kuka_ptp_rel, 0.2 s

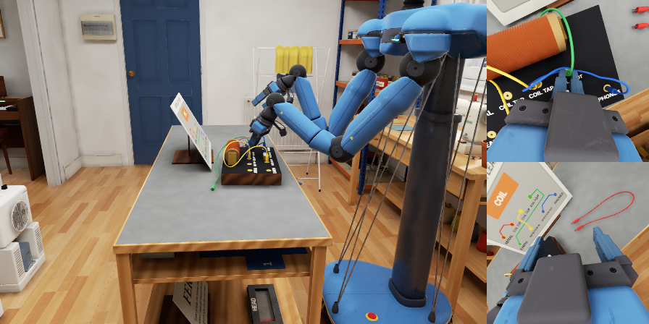R joints 17 17 140 0 -109 22, 524 -353 229, 72 -22 -66, -51 -81 -29, 94. L joints -37 30 93 -3 -95 5, 571 -141 84, 41 -25 -88, -52 -86 1, 11. Torso joints 589. Base. Camera 622 1337 493, -1 -95 -31, -100 1 1

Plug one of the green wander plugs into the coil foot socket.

R: PTP_REL {A1 -0.04, A2 -0.01, A3 0.14, A4 -0.04, A5 -0.10, A6 0.01}
L: PTP_REL {A1 -0.01, A2 -0.28, A3 0.51, A4 -0.06, A5 -0.02, A6 -0.01}
L: GRIP(0.0)
